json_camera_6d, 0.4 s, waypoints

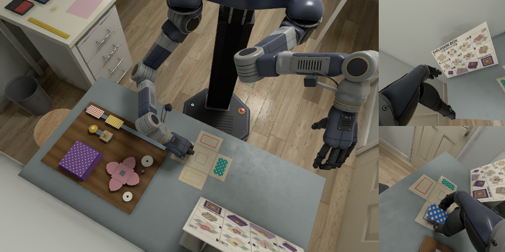R -29 94 1050, 5 35 93, 91 37 -19, 39, tips 15 20 124, 23 74 125, 6 74 125, -10 41 61, -22 40 55. L 358 54 687, -1 43 90, 14 -89 43, 96, tips 15 12 123, 21 -106 124, 4 -106 125, -13 -107 122, -28 -104 102. Base. Camera 1020, 1 -44 -90
{"right": {"position": [-0.029, 0.094, 1.050], "rotation": [0.415, -0.858, 0.302, 0.909, 0.374, -0.186], "gripper": 0.039, "thumb": [0.015, 0.020, 0.124], "index": [0.023, 0.074, 0.125], "middle": [0.006, 0.074, 0.125], "ring": [-0.010, 0.041, 0.061], "little": [-0.022, 0.040, 0.055]}, "left": {"position": [0.358, 0.054, 0.687], "rotation": [-0.991, -0.126, 0.053, 0.136, -0.892, 0.431], "gripper": 0.096, "thumb": [0.015, 0.012, 0.123], "index": [0.021, -0.106, 0.124], "middle": [0.004, -0.106, 0.125], "ring": [-0.013, -0.107, 0.122], "little": [-0.028, -0.104, 0.102]}, "base": [0.000, 0.000, 0.000]}

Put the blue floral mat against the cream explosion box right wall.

{"right": {"position": [-0.028, 0.097, 1.054], "rotation": [0.401, -0.898, 0.181, 0.911, 0.370, -0.181], "gripper": 0.024, "thumb": [0.015, 0.024, 0.124], "index": [0.024, 0.071, 0.125], "middle": [0.006, 0.072, 0.124], "ring": [-0.010, 0.041, 0.061], "little": [-0.021, 0.040, 0.055]}, "left": {"position": [0.358, 0.054, 0.687], "rotation": [-0.991, -0.127, 0.051, 0.136, -0.892, 0.431], "gripper": 0.096, "thumb": [0.015, 0.012, 0.123], "index": [0.021, -0.106, 0.124], "middle": [0.004, -0.106, 0.125], "ring": [-0.013, -0.107, 0.122], "little": [-0.028, -0.104, 0.102]}, "base": [0.000, 0.000, 0.000]}
